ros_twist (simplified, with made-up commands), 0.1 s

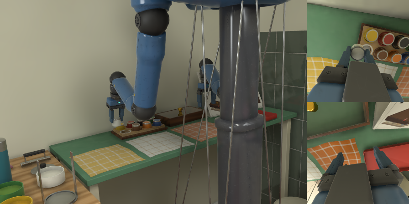R 472 -384 110, 1 0 -100, 0 -100 0, 94. L 569 153 102, 26 -1 -97, -4 -100 0, 43. Base. Camera -848 817 537, 82 -52 -22, -54 -84 -6

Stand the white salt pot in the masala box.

right_twist: {linear: {x: 0.000, y: 0.000, z: 0.000}, angular: {x: 0.00, y: 0.00, z: 0.00}}
right_gripper: {position: 0.094}
left_twist: {linear: {x: -0.033, y: -0.115, z: -0.055}, angular: {x: 0.00, y: 0.00, z: 0.00}}
left_gripper: {position: 0.038}
cmd_vel: {linear: {x: 0.000, y: 0.000}, angular: {z: 0.00}}
